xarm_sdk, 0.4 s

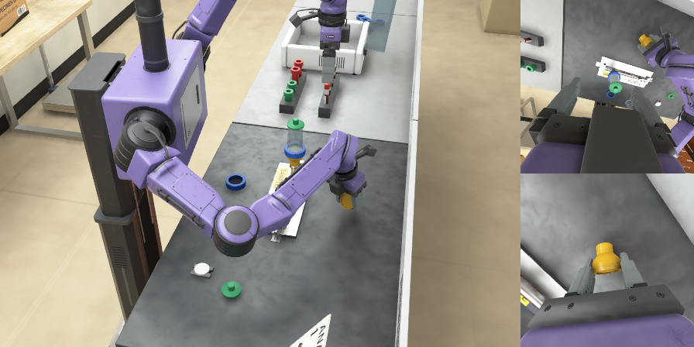R 556 -80 44, 17 22 -96, 79 -61 0, 46. L 477 77 350, 0 0 -100, 0 -100 0, 94. Base. Camera 486 -1217 1016, -12 78 -62, 99 13 -2
right.set_servo_cartesian([556.2, -80.3, 44.2, 179.7, -16.0, 52.7])
right.set_gripper_position(417)
left.set_servo_cartesian([477.2, 77.2, 350.1, -180.0, 0.0, 0.0])
left.set_gripper_position(850)
base.move(0.0, 0.0, 0.0)

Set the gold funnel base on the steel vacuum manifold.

right.set_servo_cartesian([528.2, -124.0, 51.9, 179.7, 17.1, 67.3])
right.set_gripper_position(386)
left.set_servo_cartesian([477.3, 77.5, 350.3, -180.0, 0.0, 0.0])
base.move(-0.1, 0.0, 0.0)
